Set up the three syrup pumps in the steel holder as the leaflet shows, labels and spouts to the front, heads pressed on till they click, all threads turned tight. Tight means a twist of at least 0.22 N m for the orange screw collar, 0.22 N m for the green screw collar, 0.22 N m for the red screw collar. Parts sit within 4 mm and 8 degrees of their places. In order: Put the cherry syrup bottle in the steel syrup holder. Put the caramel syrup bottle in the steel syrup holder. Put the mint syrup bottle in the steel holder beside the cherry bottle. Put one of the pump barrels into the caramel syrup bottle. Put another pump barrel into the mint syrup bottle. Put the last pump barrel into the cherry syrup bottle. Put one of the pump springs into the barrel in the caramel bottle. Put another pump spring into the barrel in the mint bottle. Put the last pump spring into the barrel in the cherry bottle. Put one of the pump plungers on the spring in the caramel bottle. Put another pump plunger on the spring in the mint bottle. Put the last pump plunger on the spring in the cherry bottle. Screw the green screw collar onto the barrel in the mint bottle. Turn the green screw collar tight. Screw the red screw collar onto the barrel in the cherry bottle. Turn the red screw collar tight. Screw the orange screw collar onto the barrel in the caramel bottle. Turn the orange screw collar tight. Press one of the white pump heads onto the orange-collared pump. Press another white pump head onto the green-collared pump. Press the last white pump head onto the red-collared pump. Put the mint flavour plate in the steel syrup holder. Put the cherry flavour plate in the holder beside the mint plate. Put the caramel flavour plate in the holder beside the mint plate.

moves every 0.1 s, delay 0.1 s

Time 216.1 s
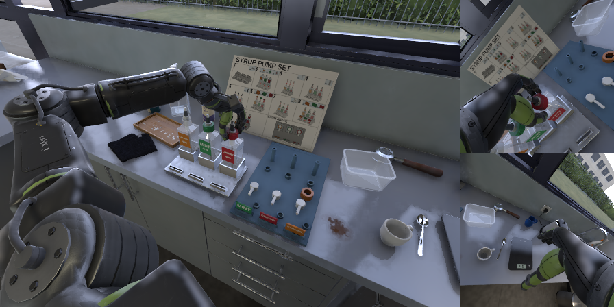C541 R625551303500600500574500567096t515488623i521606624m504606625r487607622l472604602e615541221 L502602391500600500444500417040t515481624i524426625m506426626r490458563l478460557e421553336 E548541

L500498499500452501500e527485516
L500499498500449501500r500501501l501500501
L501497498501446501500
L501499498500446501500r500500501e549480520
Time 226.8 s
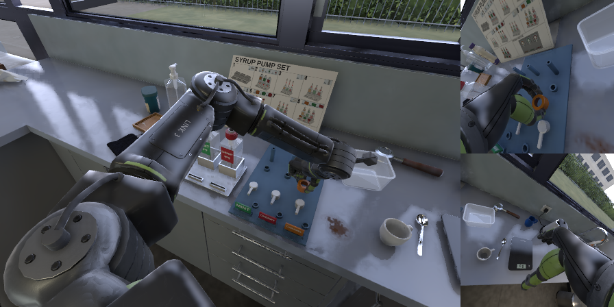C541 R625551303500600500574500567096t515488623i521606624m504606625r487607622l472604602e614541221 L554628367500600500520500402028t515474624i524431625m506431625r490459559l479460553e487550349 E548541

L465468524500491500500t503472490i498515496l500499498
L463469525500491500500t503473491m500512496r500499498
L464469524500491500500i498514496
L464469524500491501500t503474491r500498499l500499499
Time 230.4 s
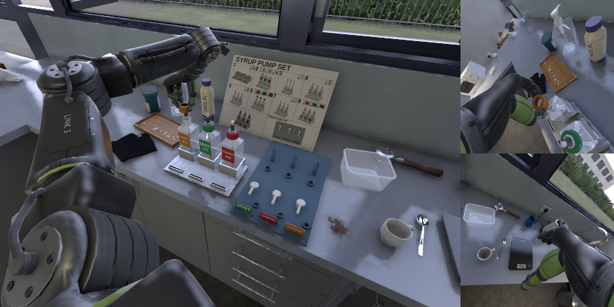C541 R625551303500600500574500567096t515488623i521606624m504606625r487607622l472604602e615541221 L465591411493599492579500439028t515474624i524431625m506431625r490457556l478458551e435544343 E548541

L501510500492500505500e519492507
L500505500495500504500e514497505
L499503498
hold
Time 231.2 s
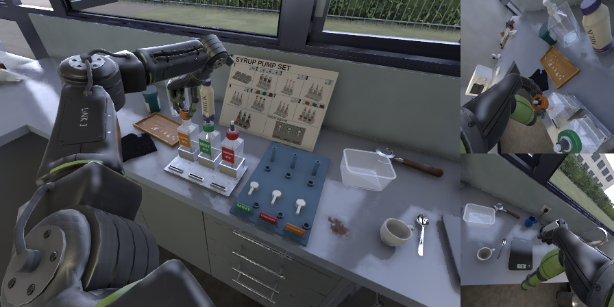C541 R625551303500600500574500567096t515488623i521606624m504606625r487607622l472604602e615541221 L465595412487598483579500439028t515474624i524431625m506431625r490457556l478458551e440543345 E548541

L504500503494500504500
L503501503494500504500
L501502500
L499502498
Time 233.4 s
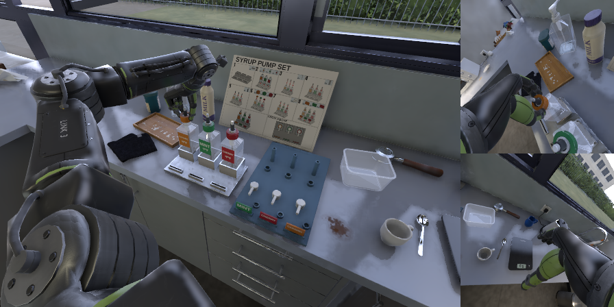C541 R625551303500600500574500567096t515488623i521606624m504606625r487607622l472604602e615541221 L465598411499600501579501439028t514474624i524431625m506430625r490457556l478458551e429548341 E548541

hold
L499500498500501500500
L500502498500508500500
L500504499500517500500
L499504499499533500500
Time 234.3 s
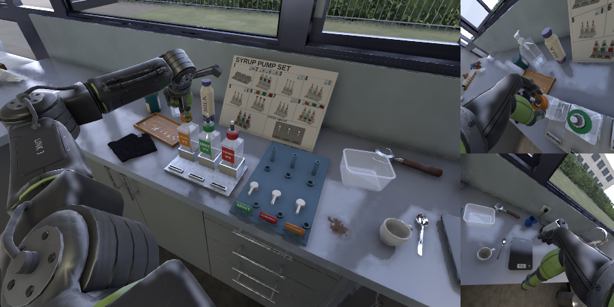C541 R625551303500600500574500567096t515488623i521606624m504606625r487607622l472604602e615541222 L465598412499600500515500401028t515474624i524431625m506431625r490457556l478458551e414557331 E548541

L499504499500525500500t503471490i498515496m500514495e492511490
L499504499500517500500t503471489
L500504499500516500500
L499505498499516500500
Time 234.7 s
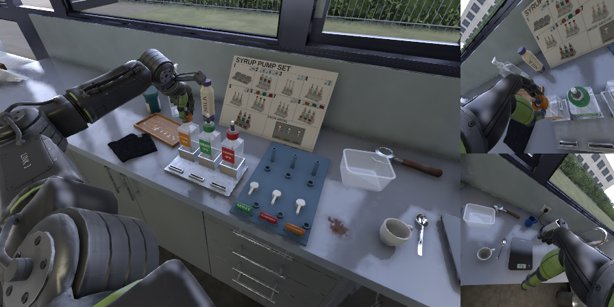C541 R625551303500600500574500567096t515488623i521606624m504606625r487607622l472604602e615541222 L465598412500600501478501402028t515474624i524431625m506431624r490457556l478458551e412560328 E548541

L499505498499515500500
L499504498499515500500t503469488i498516495m500514494
L499505498499522501500
L499505498499534501500
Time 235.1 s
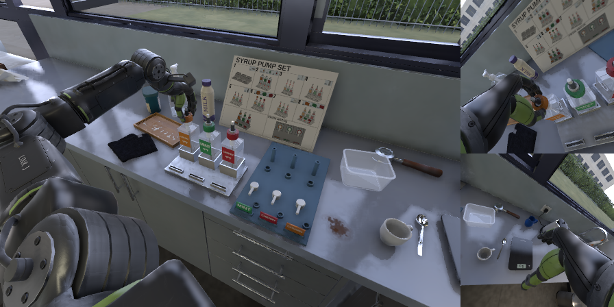C541 R625551303500600500574500567096t515488623i521606624m504606625r487607622l472604602e615541222 L465598412500600500456500410028t515475624i524432625m506431624r490457556l478458551e412560328 E548541

L499505498499542501500t503467488m499514495
L499505498500545500500
L499505498500547500500t503466487
L499504499500541500500
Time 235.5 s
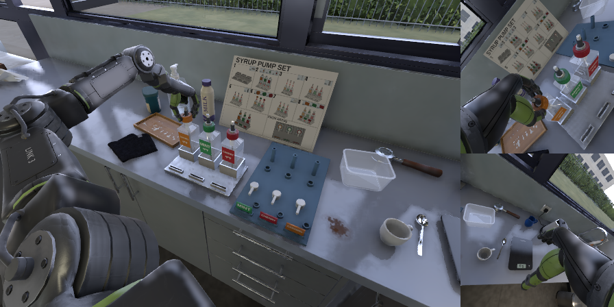C541 R625551303500600500574500567096t515488623i521606624m504606625r487607622l472604602e615541222 L465598412500600500413500451028t515475624i524432625m505432624r490457556l478458551e419555334 E548541

L500503499500530501500t502468489
L500503499501517501500t501484496i499507498m500506498
L499504499t500501500i500499500m500499500
L499504499500501500500t500502500i500497500m500497500
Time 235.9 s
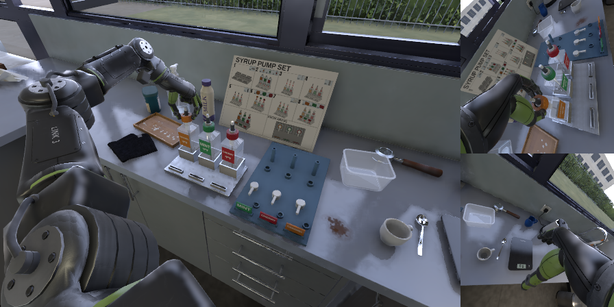C541 R625551303500600500574500567096t515488623i521606624m504606625r487607622l472604602e615541221 L465599412500600501401500486029t516476624i524432625m505432624r490457556l478458551e425550339 E548541

L499503499500498500500t499503500i500496500m500496500
L500500499500497500500
L500498498500496500500m500499500
L500497497500496500500t500502500i500500501r500501501l500501501
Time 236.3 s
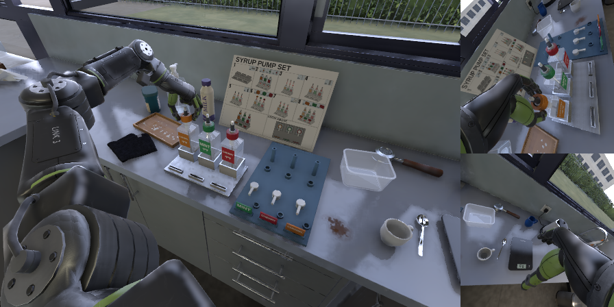C541 R625551303500600500574500567096t515488623i521606624m504606625r487607622l472604602e615541220 L465600412500600500401500483036t515479624i524428625m505428624r490457556l478458551e424551337 E548541

L500497497500496500500m501500501r500501502
L500499497500485500500i500499500m501499501r500502506l501502505
L499500498500468501500i500499500r500501504l501501503
L499499498500457500500m501499500r500503504l501501506
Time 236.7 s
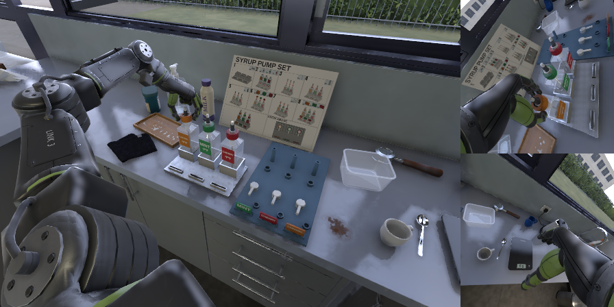C541 R625551303500600500574500567096t515488623i521606624m504606625r487607622l472604602e615541220 L464600412499600500406499466038t515480624i524427625m506427625r490459560l478460554e418555333 E548541

L500498498501456499500r500502503
L500498497501456500500r500501503l500501504
L501498498500456500500l500500502e494506493
L501498499500455500500r500500502l500500501
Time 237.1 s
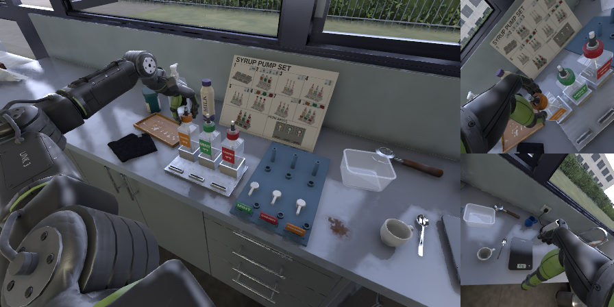C541 R626551303500600500574500567096t515488623i521606624m504606625r487607622l472604602e616541221 L464600411499600500446500416039t515480624i524426625m506427625r490461564l479461559e412560327 E548541

L500499499500454500500r500499501
L499499498500451500500r500499501
L499498498500448500500r500499501
L500498498501447501500
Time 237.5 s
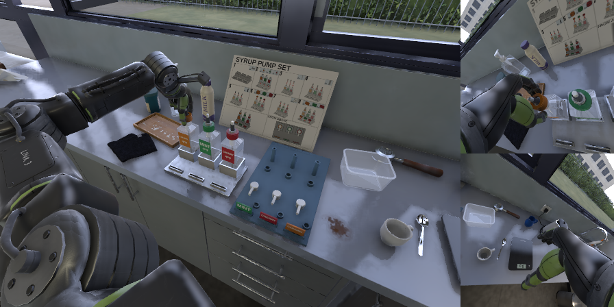C541 R625551303500600500574500567096t515488623i521606624m504606625r487607622l472604602e615541221 L464600411500600500513500401039t515480624i524426625m506427625r490460565l478461559e416556331 E548541

L501498498500446501500
L501498498500446500500e544477528
L500498498500445500500
L499496499500446501500
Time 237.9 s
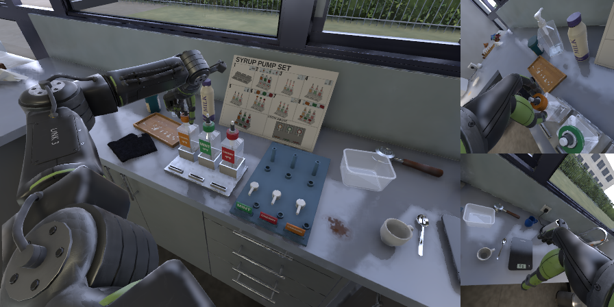C541 R625551303500600500574500567096t515488623i521606624m504606625r487607622l472604602e615541221 L465600411500600501580500440039t515480624i524426625m506427625r490460566l478461559e431548342 E548541

L500498497499453501500t500491500i500505500m500508500
L501498497499469500500t500490500m500509500
Li500505500m500504500
L499499498500505500500t500497499i499502499
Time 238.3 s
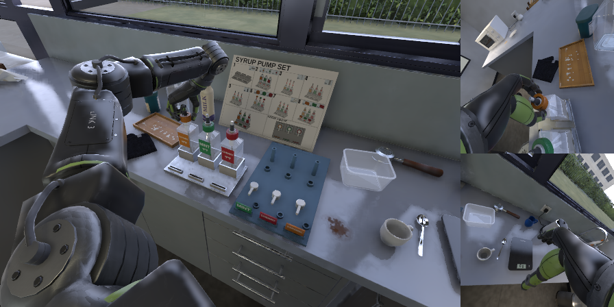C541 R625551303500600500574500567096t515488623i521606624m504606625r487607622l472604602e615541220 L464600411500600500600500492031t515477625i524430626m507431626r490460566l478461559e444546347 E548541

L499499498500521500500t501483496i498508498m499508497r500500498l500500499
L499499499500538500500t503470490i498515496m499515494r500500497l501500497
L499500499500550500500t504464486i498518495m499517493
L499500498500555500500r500500497
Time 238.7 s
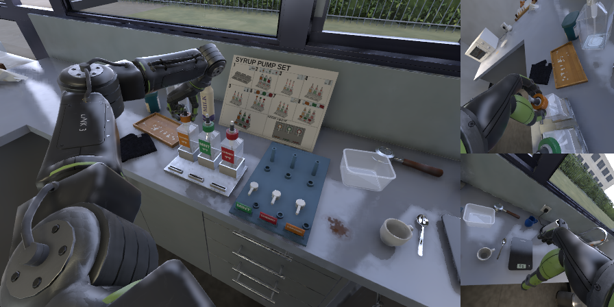C541 R625551303500600500574500567096t515488623i521606624m504606625r487607622l472604602e615541221 L464600411500600500589500454029t515475624i524431625m506432625r490460563l479461557e431549342 E548541

L499500498500556500500i498518495m500518493r500500497l500500498
L499500499500556500500l500500498
L499501500500554500500t503466486r500500497l500499498
Re500500500 L500501500500552500500t503467487m499517494l501499498e478517480
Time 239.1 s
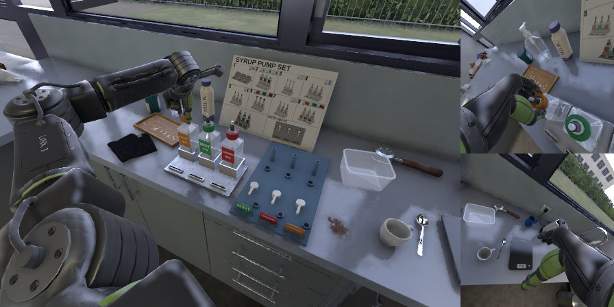C541 R625551303500600500574500567096t515488623i521606624m504606625r487607622l472604602e615541221 L464600411499600500526500403028t516474624i525431625m507432625r491460560l479460555e415556331 E548541

L500501499500549499500t502469488i497517495m499516494r499499497l500499498
L500501500500547499500t502470489i497516495l500499498
L499501500500545499500t502471490i497515496m500515495
L499501499500544499500t502472490m500514495r500499499l500499498
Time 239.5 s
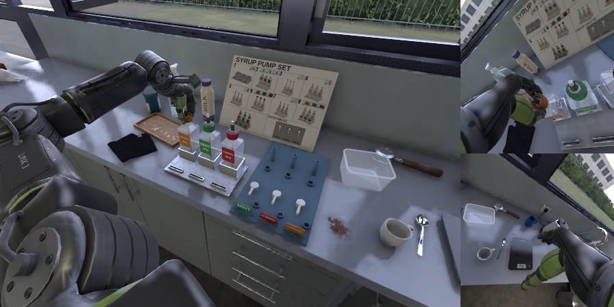C541 R625551303500600500574500567096t515488623i521606624m504606625r487607622l472604602e615541221 L465600412499600500456500410028t515475624i524431625m506432625r490459557l478459552e412559327 E548541

L499502499500545500500
L500502499499545500500r500499499
L500501499499545500500r500499499
L499501500500543500500t501477493i499512497m499511496
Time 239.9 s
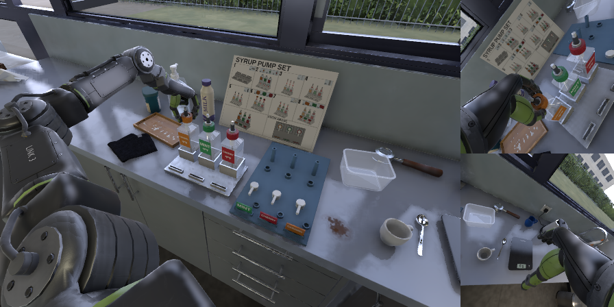C541 R625551303500600500574500567096t515488623i521606624m504606625r487607622l472604602e615541221 L465600412499600500410499456028t515475624i524431625m506432625r490458556l478458551e419554335 E548541

L500500500500527499500t500492498i500504499m500504499
Lt500501500i500499500m500499500r500501501
L499501498499497500500t500503500i499497500m501497500
L499501497499488500500t500504500i499495500m500495500
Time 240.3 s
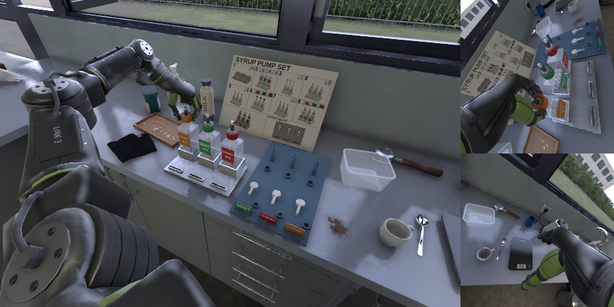C541 R625551303500600500574500567096t515488623i521606624m504606625r487607622l472604602e615541221 L464600412500600501401500486032t516477624i524430625m506431625r490458556l478458551e425551338 E548541

L499500497499473500500
L500499497500460501500t500503500l500500501
L500497497501456500500i500501500r500502503l500501501e475519478
L501496498501456499500t499500500i500501500r500501506l501502505
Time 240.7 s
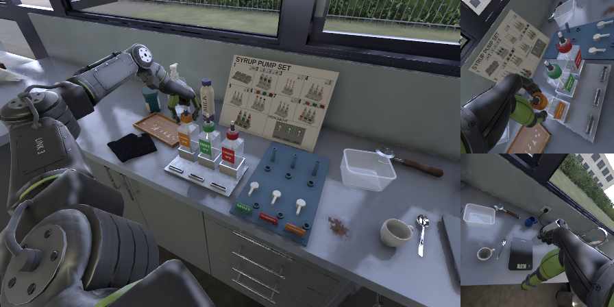C541 R625551303500600500574500567096t515488623i521606624m504606625r487607622l472604602e615541220 L464601411498600500416498445040t516481624i523425625m506426625r490459557l478458551e414557329 E548541

L500498498500456499500r500500504l501503505
L500499499500455500500r500500503l501501505e497504495
L500499499500455500500r500500502l500500504
L501498499501453500500r500500502
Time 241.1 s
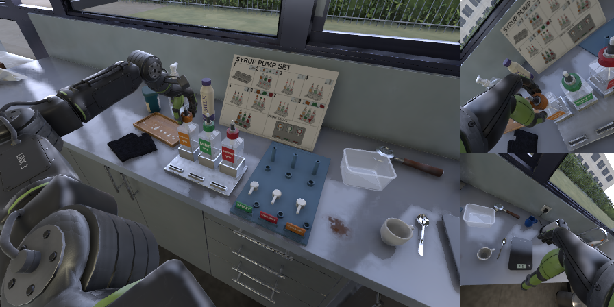C541 R626551303500600500574500567096t515488623i521606624m504606625r487607622l472604602e615541221 L464600411500600500467500406039t515480624i523426625m506426625r490460562l479461557e412560327 E548541

L500499498500450501500r500500502l500500502
L500498498500447500500r500500502
L500498498500446500500
L500498498500445501500r500500501
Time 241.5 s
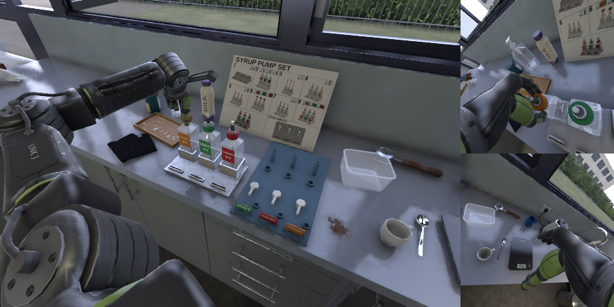C541 R625551303500600500574500567096t515488623i521606624m504606625r487607622l472604602e615541221 L464600411500600500539500408039t515480624i523426625m506426625r490460565l479461559e420554335 E548541

L500498498500446501500e545477527
L500498498500446501500
L500496498500446500500t500498500i500502500m500502500
L501498497499459500500t500490500i500510500m500505500
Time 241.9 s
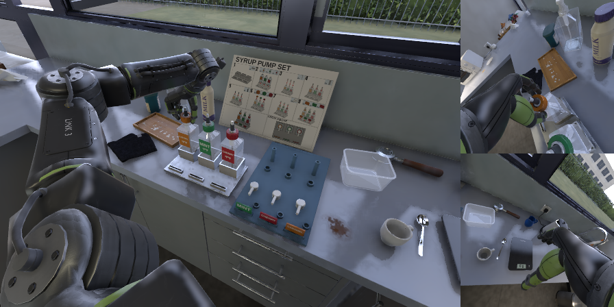C541 R625551303500600500574500567096t515488623i521606624m504606625r487607622l472604602e615541220 L464600411500600501593501464039t515480624i523426625m506426625r490460566l479461559e439546345 E548541

L501498498499477500500i500505500
L500498498500490500500t500501500i501500500m500505500
Lt502492498i499506499m500504499
L499498498t503478493i498514496m500510496r500499498l500500498
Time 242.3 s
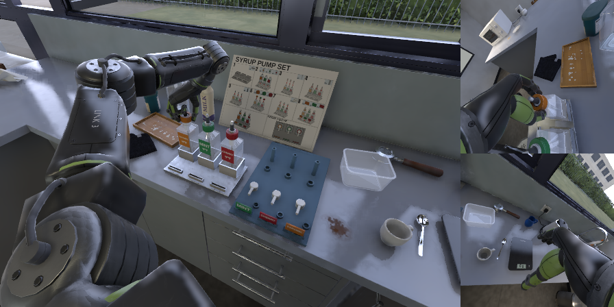C541 R625551303500600500574500567096t515488623i521606624m504606625r487607622l472604602e615541220 L465600411500600501600500495033t514478625i524429626m506430626r490460566l479461559e445545347 E548541

Lt503472491i498515496m500511495r500500497l501500497
Lt502473492
Li498515496r500500497l501499497
Lr500500497
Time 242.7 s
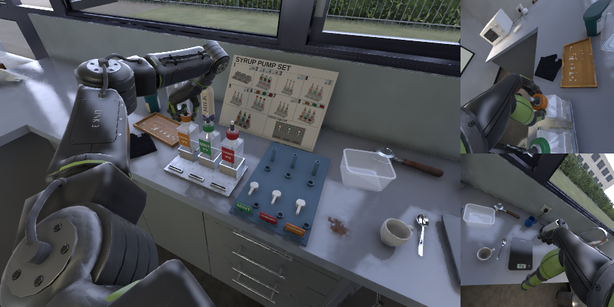C541 R625551303500600500574500567096t515488623i521606624m504606625r487607622l472604602e615541220 L465600411500600500600500495029t515476624i524431625m506432625r491460563l479461557e445545347 E548541

L500498498l500500498
Lr500500497l500500498
hold
Lm499510497r500499497l500499498
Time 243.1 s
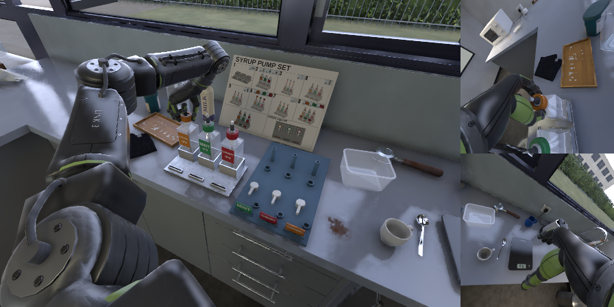C541 R625551303500600500574500567096t515488623i521606624m504606625r487607622l472604602e615541220 L465600411500600500600500495029t514476624i524431626m507432625r491460559l479460554e445545347 E548541

hold
L500498499500502500500
L500498498500509500500t504474492r499499499l500499499
L500498498500520500500
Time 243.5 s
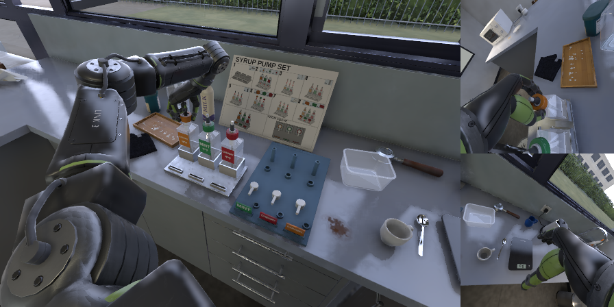C541 R625551303500600500574500567096t515488623i521606624m504606625r487607622l472604602e615541220 L465600411500600500600500492029t514475624i523431626m506432625r491459557l479459552e443545347 E548541

L499499498500537500500
L498499499500550500500r500498499l500500499
L498499498500555500500t503472490i498517495m500512495
L499499498500555500500t504468489i498518495m500513495
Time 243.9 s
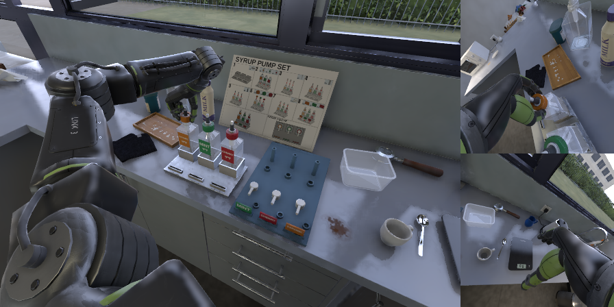C541 R625551303500600500574500567096t515488623i521606624m504606625r487607622l472604602e615541220 L464600411500600500579500438029t515475624i523431626m506432625r490458556l478458551e426550339 E548541

L500500499500555500500t504465487i498520494m500515494
L501500500500555500500t504465486
L500500499500552499500e478517479
L500499499500550499500t504467488
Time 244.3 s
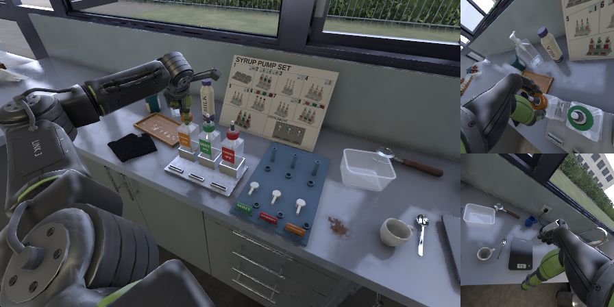C541 R625551303500600500574500567096t515488623i521606624m504606625r487607622l472604602e615541221 L465600411499600499509499400028t514474624i524431626m506432625r490457556l478458551e413558329 E548541

L500498500501547499500
L500499500501545499500t504470489i497519494m500514495
L500499500500545499500t504471490m500513495
L500499499500545500500t504472490i497518494m500512495
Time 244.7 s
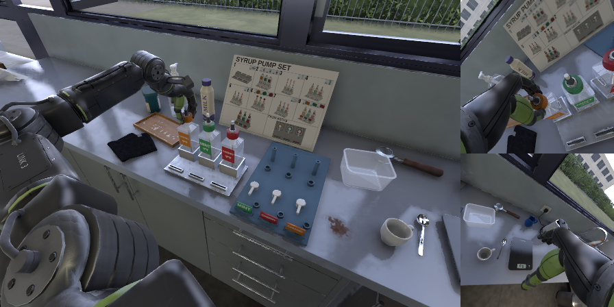C541 R625550303500600500574500567096t515488623i521606624m504606625r487607622l472604602e615541221 L465600412499600500444499417028t514474624i524430626m506432625r490457556l478458551e413558328 E548541

L501499499500545500500t503473491i498518495
L500499499501545499500
L500498499501544499500t502478493i498514496m500510496e537478525
L501497499501529499500t501491498i499505499m500504499
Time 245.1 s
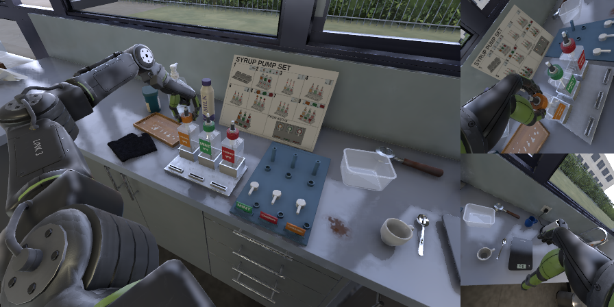C541 R626551303500600500574500567096t515488623i521606624m504606625r487607622l472604602e615541221 L465601412499600499405499469029t515475624i525430626m506432625r490457556l478458551e423552337 E548541

Lt500501500i499499500m500499500
L500499497500498500500t500503500i500497500m500497500
L499498497500490500500t500504500i499495500m500495500
L499499497500476500500t500505500m500495500r500501502l500501501
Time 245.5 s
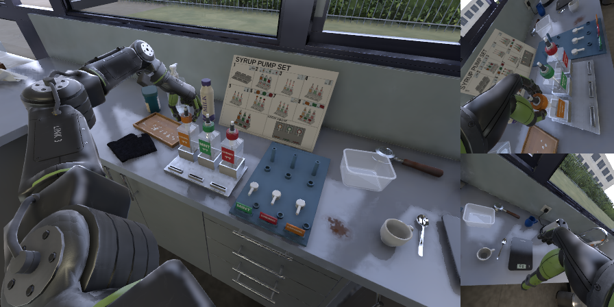C541 R625551303500600500574500567096t515488623i521606624m504606625r487607622l472604602e615541220 L465601412499600500402499483034t515478624i524428626m507429625r490457556l478458551e423551337 E548541

L499499497500463500500t500503500i500499499m500498500r500502506l501502505
L500498498501457500500t500501500r500502504l500501504
L500498498501457500500i500501500r500503504l500501503
L501498498501457499500r500501505l501502503
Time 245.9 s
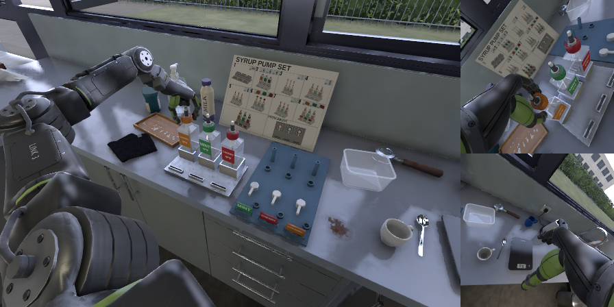C541 R625551303500600500574500567096t515488623i521606624m504606625r487607622l472604602e616541220 L464601412499600500424499435040t515481624i524426625m507426625r490459560l478460555e413559328 E548541

L501498498501457499500l501502503
L500498498500456500500e501502500
L499499498500454500500r500500502l500500501
L500498499500451500500r500500501l500499501
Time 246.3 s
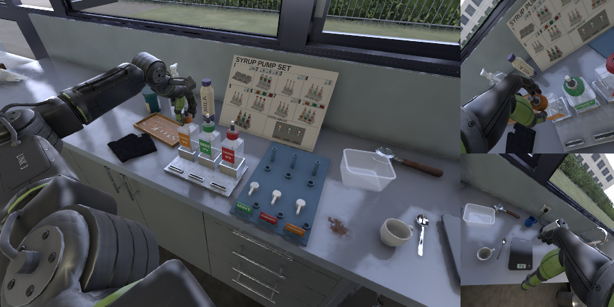C541 R626551303500600500574500567096t515488623i521606624m504606625r487607622l472604602e615541221 L464600411499600500478500402040t515481624i524426626m507426625r490460565l479462558e412559328 E548541

L500499499500449500500
L500498498500447500500l500499501
L500498498500446501500
L500498498500445501500e544477528
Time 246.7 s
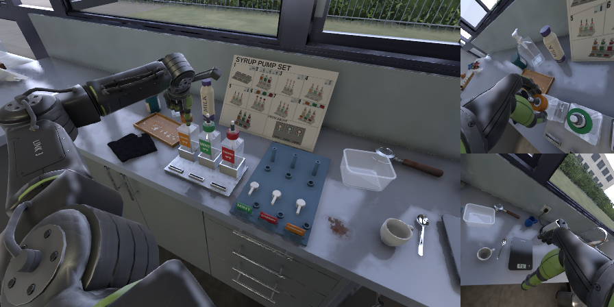C541 R625551303500600500574500567096t515488623i521606624m504606625r487607622l472604602e615541221 L465600411501600501552500414040t515481624i524426626m507426625r490460566l479461559e423552337 E548541

L500498498499445501500
L500497498499445500500
L501498497500454500500t500490500i500506500m500510500
L501498497500472501500
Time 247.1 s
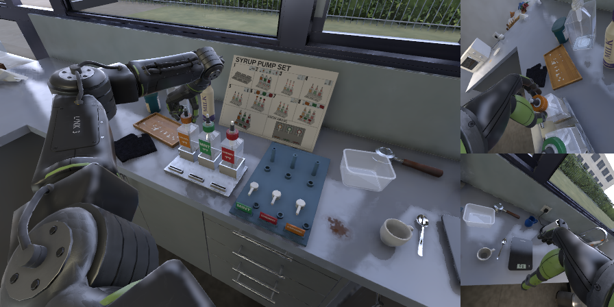C541 R625551303500600500574500567096t515488623i521606624m504606625r487607622l472604602e615541220 L464601411500600501597500477039t515480624i524426626m507426625r490460566l479461559e441546346 E548541

Lt500494500i500506500m500505500
L499498498499506500500t500496499i500503499m500504498
L499499499500523500500t501481495i499509497m499510496r500499498l500500499e483498494
L499499499500540500500t503468489i498515495m499516493r500500497l501500497
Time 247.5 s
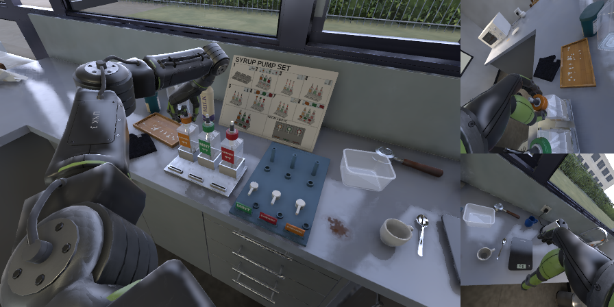C541 R625551303500600500574500567096t515488623i521606624m504606625r487607622l472604602e615541220 L465600411499600500599501484031t515478625i524431626m507431626r490460566l479461559e440546346 E548541

L499499498500551500500t504463485i498518494m499518492r500500497
L499499498500555500500t503467488i498516496m499517494r500500497l501499497
L499500499500556500500t503464486i498518495m499518493r500500497
L499500499500556500500r500500497l500500498
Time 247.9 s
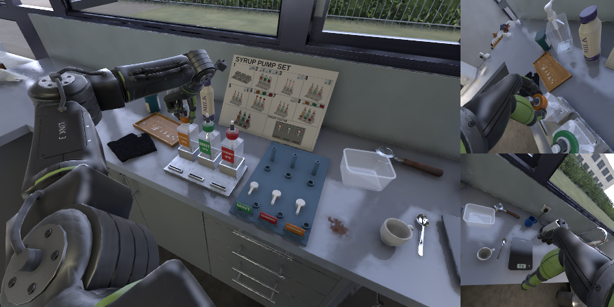C541 R625551303500600500574500567096t515488623i521606624m504606625r487607622l472604602e615541221 L465600411499600500561501421028t516475624i524431625m505432625r490460562l479460556e421553336 E548541

L499500499500554500500t502466487r500500497l500500498
L500500499500551500500t502468488i497516495m501516493l500500498
L499500499500549499500t501470489m501515494r500499497l500499498
L499500500500546499500t501471490i498515496l500499498e494507493
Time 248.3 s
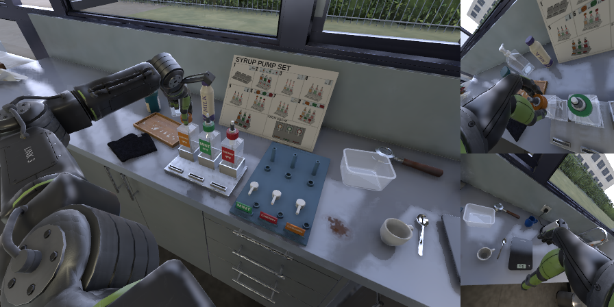C541 R625551303500600500574500567096t515488623i521606624m504606625r487607622l472604602e615541221 L465600411499600500488500401028t516475624i524432625m506432625r490460559l479460553e412559327 E548541

L499500500500544499500t501472491i498514496m499514495
L499500500499544500500r499499499l500499499
L499500499499544500500
L500500499500544500500t501473491r499499499
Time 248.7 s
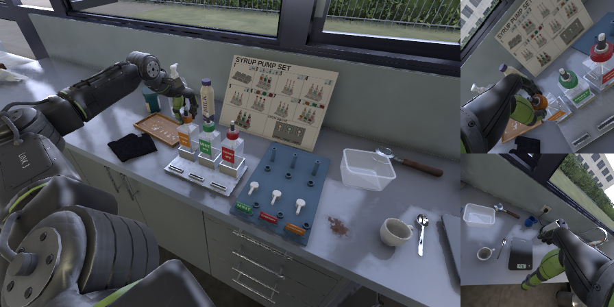C541 R625551303500600500574500567096t515488623i521606624m504606625r487607622l472604602e615541221 L465600412498600500429499429029t516476624i523432625m505432625r490459557l478459551e414558330 E548541

L499500500500545499500t501472491r500499499
L499499500500544499500t500479494i499510497m501510496
L500499500500528499500t500493499i500504499m500504499
L501499499500509500500t500501500i500499500m500499500r500501500
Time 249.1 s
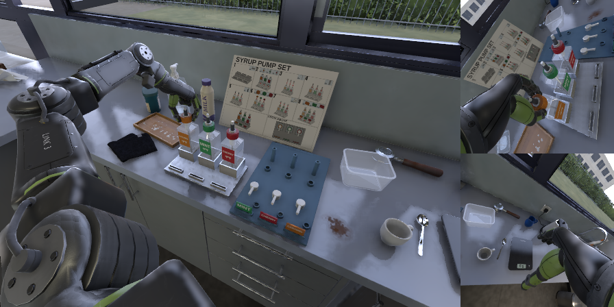C541 R625551303500600500574500567096t515488623i521606624m504606625r487607622l472604602e615541221 L465601412500600501401500484029t516476624i523432625m506432625r490458556l478458551e425551339 E548541

L500499498500496500500t500503500i500497500m499497500
L499499498499488500500t500504500i499495500m500495500
L499500497499474500500t499504500i500494500m500495500r500502503l501502502
L500499497500462501500t499502500i500497500m501497500r500501506l501503503
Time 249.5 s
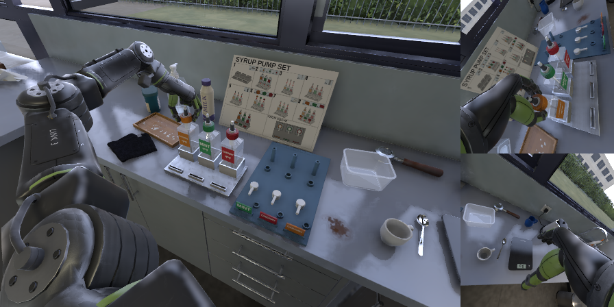C541 R625551303500600500574500567096t515488623i521606624m504606625r487607622l472604602e615541221 L465601412499600500403499475037t516480625i523427625m505428626r490459556l478458551e420553335 E548541

L500498497500457500500t499500500i501500500r500501505l500502505
L500497498501457499500e483515482
L500498498501457500500r500500502l500500503
L501498499501456500500t500499500r500500502
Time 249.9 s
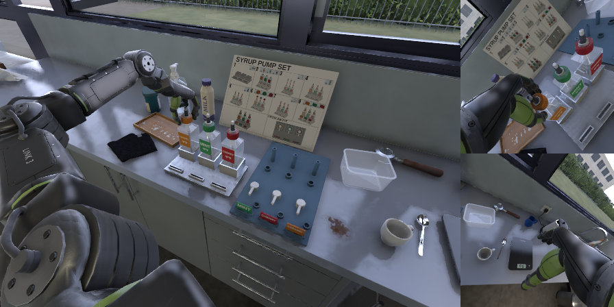C541 R626551303500600500574500567096t515488623i521606624m504606625r487607622l472604602e615541221 L464601412499600500437500423040t515481625i524426625m506426626r490460562l478461556e412560327 E548541

L500499499500456500500r500500502l501500502
L500499498500454500500r500500502
L500498498500451500500r500500502l500500502
L500498498500449500500
